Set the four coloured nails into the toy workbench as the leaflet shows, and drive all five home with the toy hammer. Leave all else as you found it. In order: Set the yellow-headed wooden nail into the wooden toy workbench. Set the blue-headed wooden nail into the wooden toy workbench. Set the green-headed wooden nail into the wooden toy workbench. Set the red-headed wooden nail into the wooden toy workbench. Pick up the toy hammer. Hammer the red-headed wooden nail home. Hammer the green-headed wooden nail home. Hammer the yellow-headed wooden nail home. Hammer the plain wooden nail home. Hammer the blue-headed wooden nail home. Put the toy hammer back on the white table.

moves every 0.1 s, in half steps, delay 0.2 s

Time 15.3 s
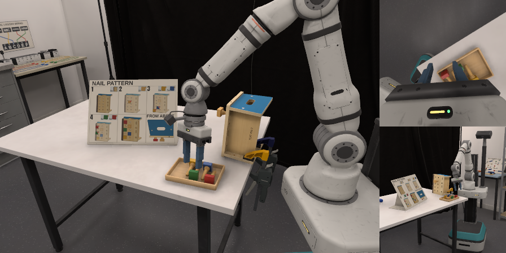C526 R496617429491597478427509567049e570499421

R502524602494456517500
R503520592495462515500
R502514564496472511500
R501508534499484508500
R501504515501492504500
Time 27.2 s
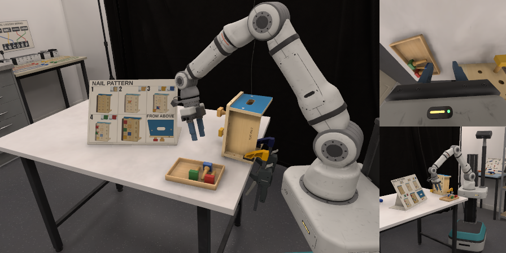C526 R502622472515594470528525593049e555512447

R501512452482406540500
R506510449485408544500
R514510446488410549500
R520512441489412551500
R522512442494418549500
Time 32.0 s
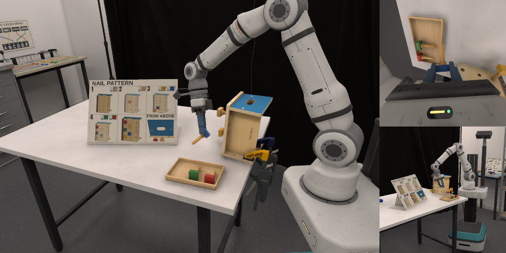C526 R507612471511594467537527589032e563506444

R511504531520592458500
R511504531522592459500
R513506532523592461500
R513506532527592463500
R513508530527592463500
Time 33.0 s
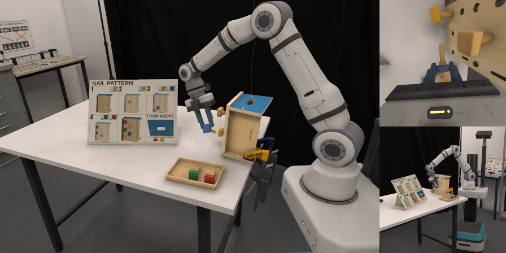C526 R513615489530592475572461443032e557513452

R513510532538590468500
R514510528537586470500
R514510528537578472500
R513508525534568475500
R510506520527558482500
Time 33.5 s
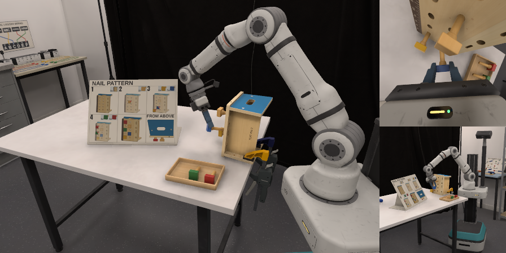C526 R516618497537590479494479402032e554517457

R506504513518538489500
R504502506511518493500
R501500503506508496500
R501500503503506499500
hold
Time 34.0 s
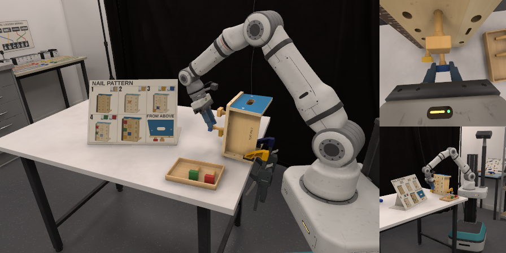C526 R518620501541589481457501410032e553518458

R502500501501502498500
hold
hold
hold
hold
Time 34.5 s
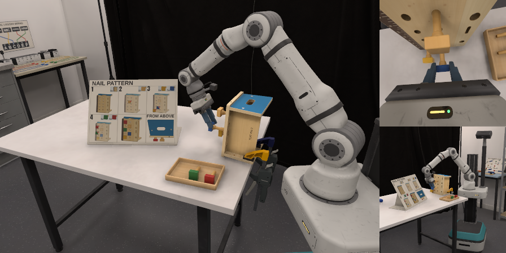C526 R518620501542589481455502411032e553519459

hold
R503500499500502500500
R506500496
R510500495499502502500
R511500493
R510500495
R508500494
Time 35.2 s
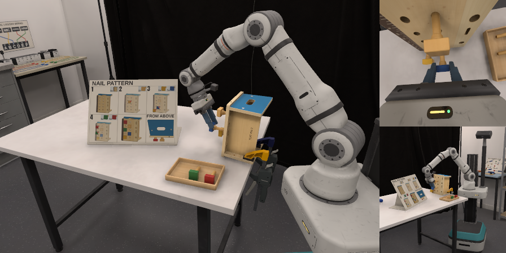C526 R520620500541589480454501411032e554517458

R510500495
R510500495
R511502493
R511502493
R513502494
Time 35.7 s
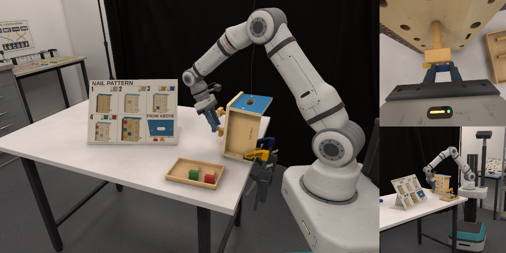C526 R522620499540589480454501411032e556516457

R513502492
R511502493
R511502493
R508502494
R503502497
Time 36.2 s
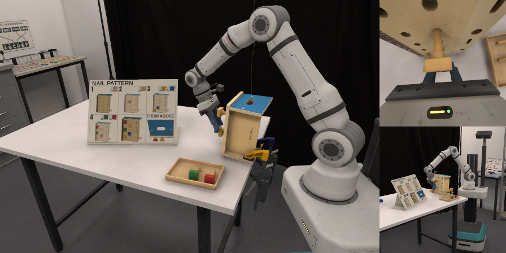C526 R525620498540589481454502411032e557514456

hold
hold
R500500500500500500500
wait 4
R501500498500500500510
R501500498500500500505
hold
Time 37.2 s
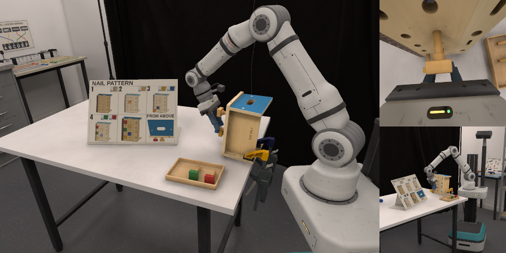C526 R525620498541589481454502411032e557515456

hold
hold
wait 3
R487498508
R470494513499498502512
R447494501500482506500
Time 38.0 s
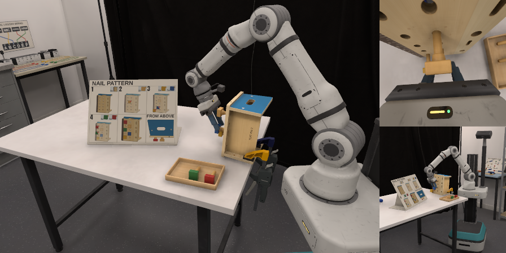C526 R524620498541589481454502411037e557515456

R432492482503462511500
R438498452504448512500
R456506430504440512500
R468512418503436509500
R474512415504436508500
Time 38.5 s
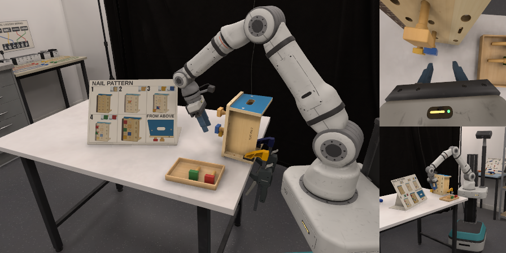C526 R509620487536593499495501400049e553513448

R476514414505436504500
R479512413506436502500
R479512413507436498500
R479512413508436494500
R477514412510438489500
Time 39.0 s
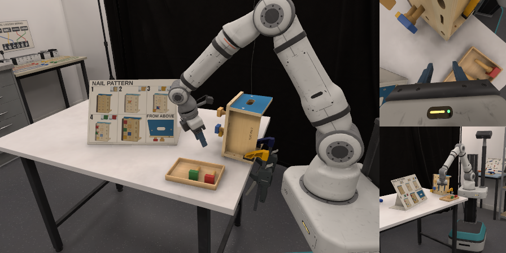C526 R504623466529593522548506412049e554507430

R477512410511438487500
R479512413510440482500
R480510420510444482500
R485508444507462485500
R492504468504480493500
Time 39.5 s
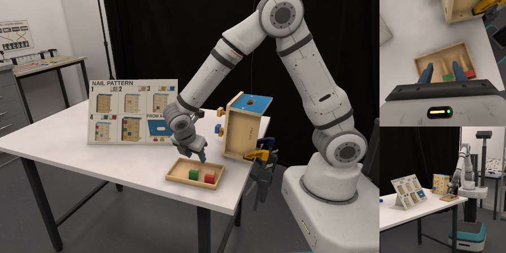C526 R498627440521585548590503457049e550508414

R496502486501490496500
R499500491501494498500
R497500495
hold
R500500500500500500500
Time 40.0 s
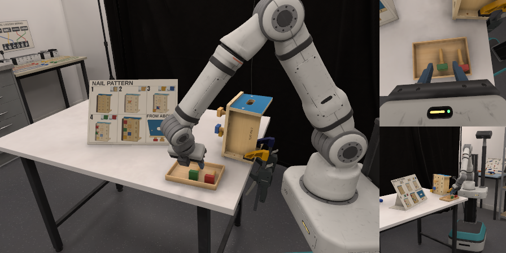C526 R497627437519584551593501464049e549508411

hold
hold
R499506504501494498500
R497516508499490497500
R498528506
R501534503500498500500
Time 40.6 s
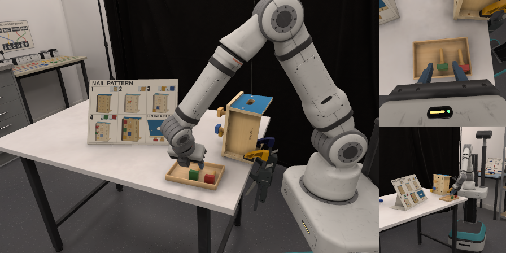C526 R497629438518584551594500467049e548509411

R500532500
R500522500
R500512500
hold
hold
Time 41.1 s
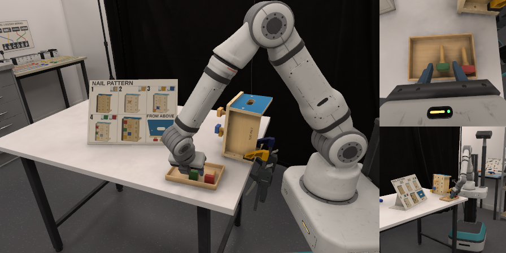C526 R497636438518584552595499468049e543512411

R500498500500500500473
hold
hold
hold
hold
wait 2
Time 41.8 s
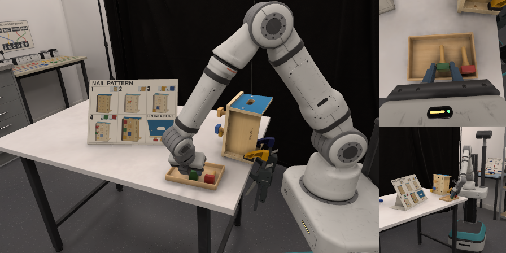C526 R497636438518584552595499468032e543512411

hold
R502478501
R503450503500502500500
R510420520497512503500
R516402541496524505500
R526400561494536504500
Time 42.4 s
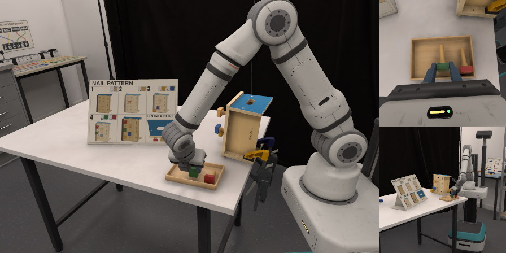C526 R497629439518584551594500467032e550507412

R530408575494544504500
R533418585494548504500
R533422589497552503500
R535428592498554499500
R537432592501552498500
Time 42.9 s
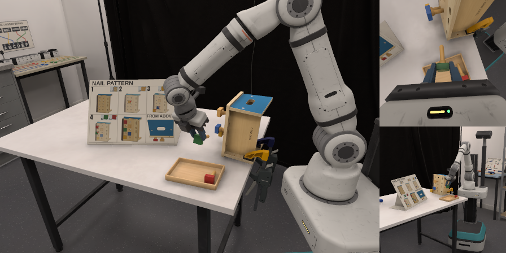C526 R504604458530588537575501434032e564501422

R537442592503550499500
R537450592503550499500
R534464594503550497500
R533478596503548497500
R533496596503546499500
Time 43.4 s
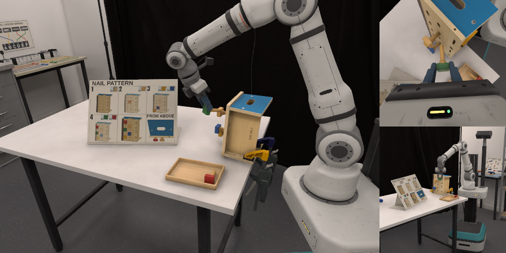C526 R513588483544588518535501406032e564503434

R533512596503546499500
R532532589501548498500
R529550577499550497500
R524566554496548492500
R518574529493544489500
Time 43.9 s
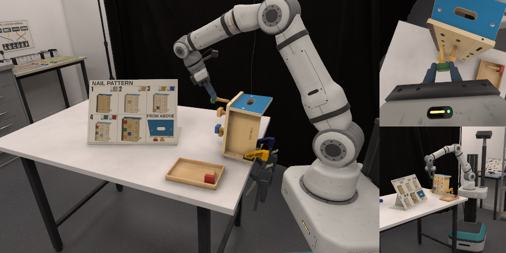C526 R522592510549587494486501401032e559512454

R509570505492536487500
R503556492492528487500
R499534491495516490500
R498516493497508495500
R499504496
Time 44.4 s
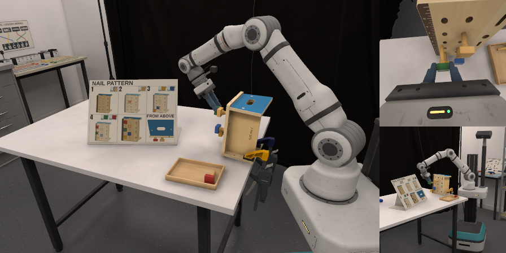C526 R524608513553580474457499410032e552524466

R501502498498502499500
R501502498
hold
R498500499
hold
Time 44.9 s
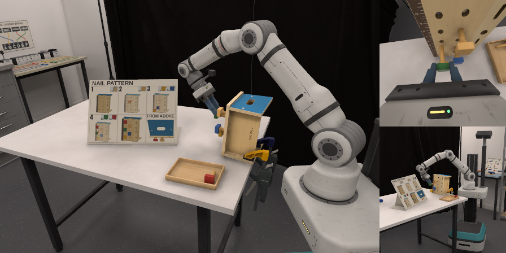C526 R524609512554579471455498411032e552525467

R500500500501500498500
hold
hold
hold
R505502497
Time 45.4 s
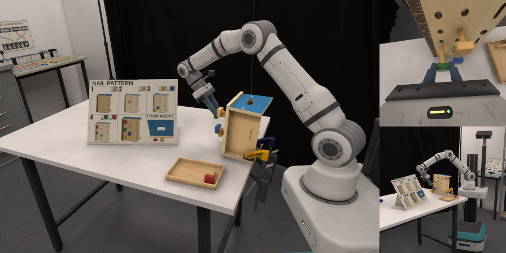C526 R524609512555579471455499411032e552525467

R508504494499500497500
R511502493
R510502495
R510500495
R510500495
R511500493
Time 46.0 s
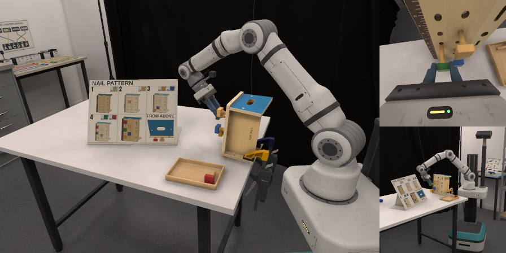C526 R526610511555578471455499411032e553524466

R510500495
R510500495
R511500493
R513500494
R513500494
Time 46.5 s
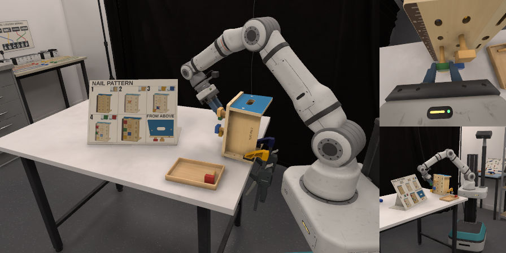C526 R529610509555578471455499411032e554522465

R511502493
hold
R503500499
R500500500
hold
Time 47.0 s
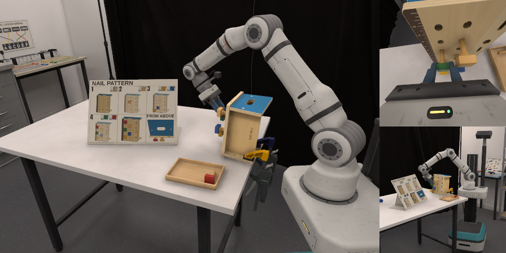C526 R531610509555578471455499411032e555521465

hold
R503500499500502500510
R503500499500502500505
hold
hold
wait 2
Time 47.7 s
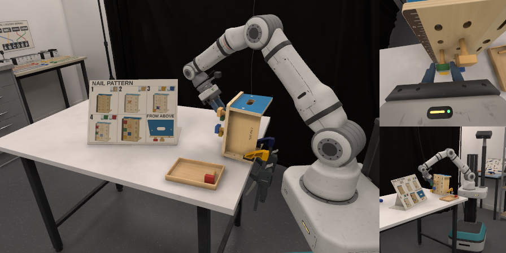C526 R531610508555578471454499411037e555521465

R484498509
R468496515502498501500
R453498503502490507500
R446500484503482516512
R451508465503472522500
R459516446503464524500
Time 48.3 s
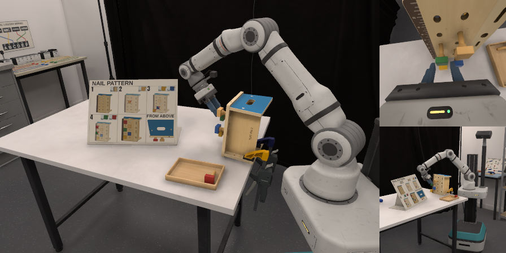C526 R523610509554580474459498409037e552523463

R467522423500454525500
R470524406497446527500
R479524398499442523500
R486522396497440520500
R490522398497440516500
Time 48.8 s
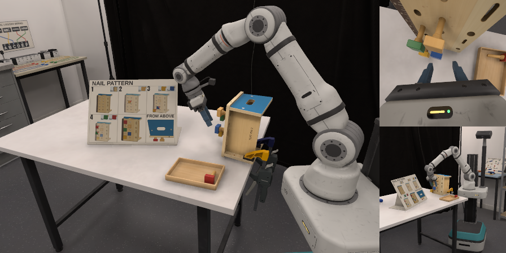C526 R514615490541591493500493400049e555511446

R490522398498440512500
R490522398501438511500
R493522396501438509500
R494522397503438505500
R492522398505440504500
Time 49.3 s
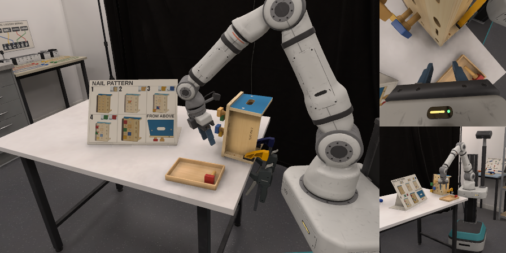C526 R511621462527595513555496417049e562503428

R491520400506442500500
R495518408507446498500
R496514435504462499500
R497508465503478499500
R497504484501490498500
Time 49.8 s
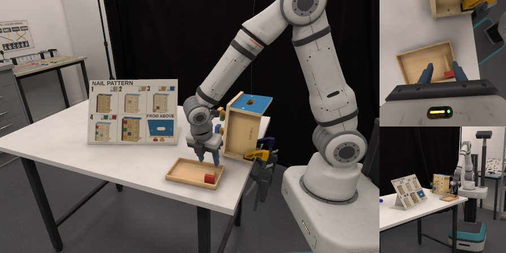C526 R510627436515594530590500457049e563501415

R499502491500496500500
R499500496500498500500
hold
hold
hold
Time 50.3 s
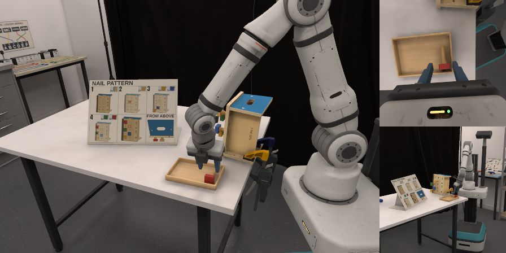C526 R510628432513594532593500464049e563501413

R503506497499498502500
R504516493
R504526495
R500534500
R499532502
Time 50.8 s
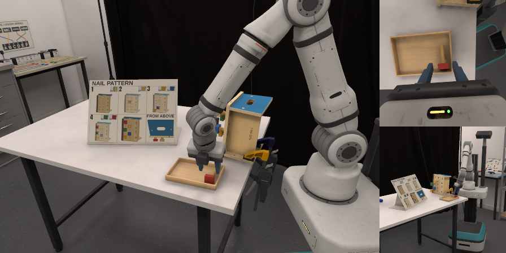C526 R511630431512594532594500465049e561502413

R500522500
R503512499
hold
hold
R500498500500500500473
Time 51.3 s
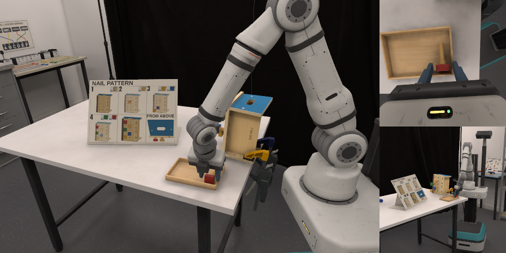C526 R511636431512594532594500465049e557504413

hold
hold
hold
hold
hold
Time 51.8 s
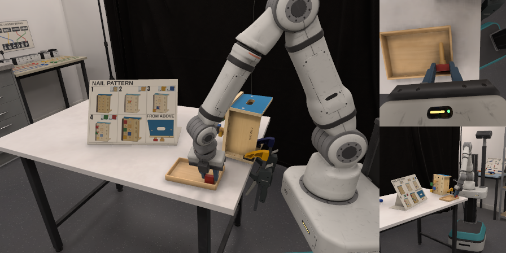C526 R511636431512594532594500465032e557504413

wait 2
R499476502
R500450506500502500500
R499422523497512503500
R494406544494524504500
R491406571492538504500
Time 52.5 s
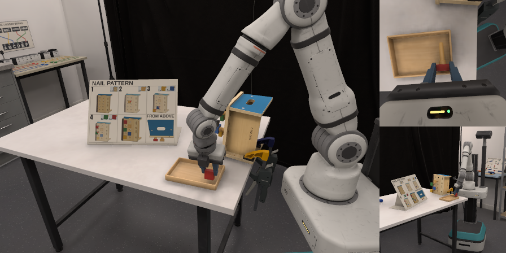C526 R510626433512594531592501462032e565500414

R490418587492548504500
R489430597493554502500
R489436602495556503500
R494442599496558501500
R500446595497556497500
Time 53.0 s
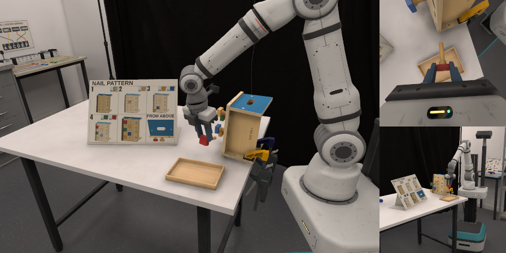C526 R507603459520597515563499422032e572498423

R507450591496556492500
R517452588497558491500
R525458589499558489500
R532464589502558488500
R538474589502556488500
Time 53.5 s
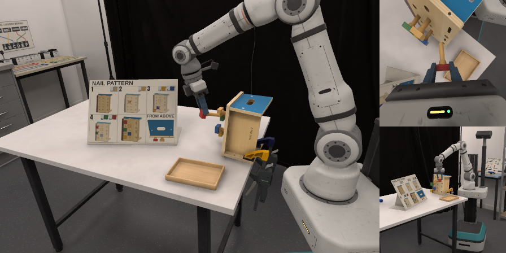C526 R510590484531595498513494401032e567502435

R541484585503554486500
R545496580503550486500
R544506572503544486500
R542510558504536489500
R535512546503528491500
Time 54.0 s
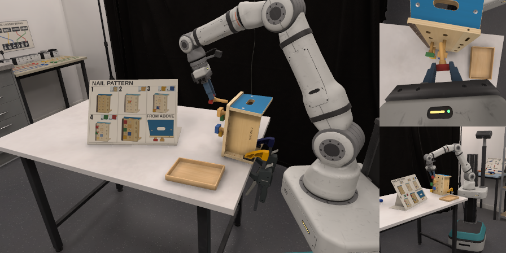C526 R520588504537592485469496405032e564509450

R525508527502518494500
R512504515501508496500
R505502504501504498500
R503502503
hold
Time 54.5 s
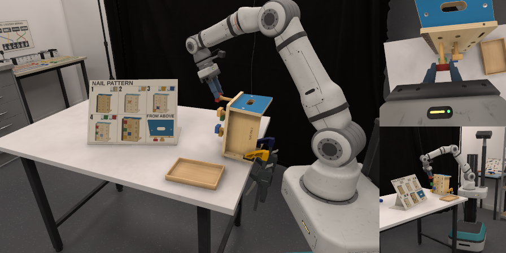C526 R526590511539590480455500411032e564511456

hold
hold
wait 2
R502500501500502500500
hold
hold
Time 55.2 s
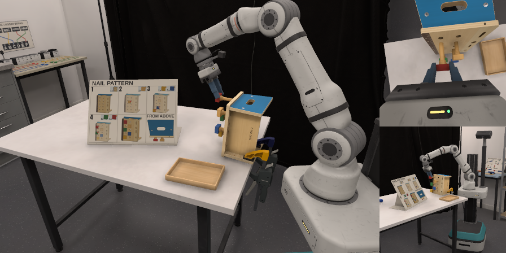C526 R526590511539590480454500411032e564511456

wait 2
R503500497
R508500494502500501500
R510500495
R510500495
R510502495
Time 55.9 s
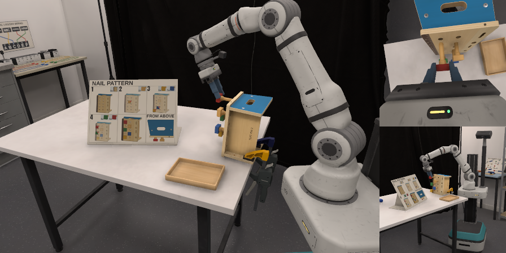C526 R527590510539590481454501411032e565510455

R510500495
R510500495
R510500495
R511500493
R511500493
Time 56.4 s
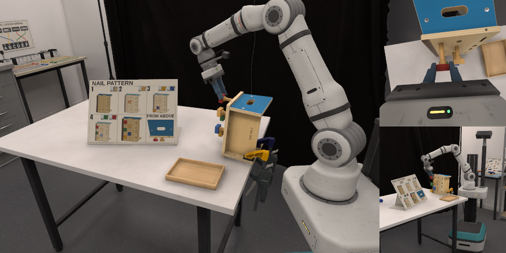C526 R530591509538590480454501411032e567509454

R513500494
R513500494
R510500495
R505500497
R501500498
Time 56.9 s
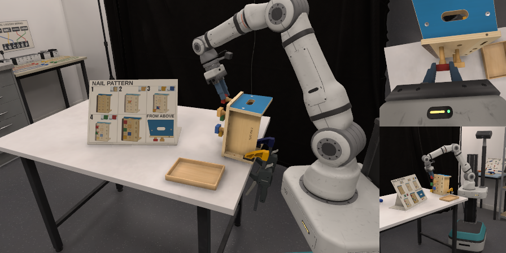C526 R532591508538591481454501411032e568507452

hold
hold
R503500499498500499510
R503500499498500499505
hold
hold
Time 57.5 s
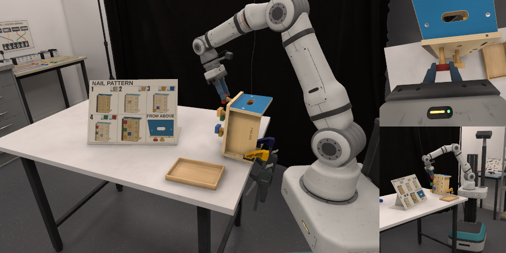C526 R532591508538590481454500411035e568508453

R500500500500500500500
hold
hold
R484496509
R467490523499496504508
R459478547492474516500
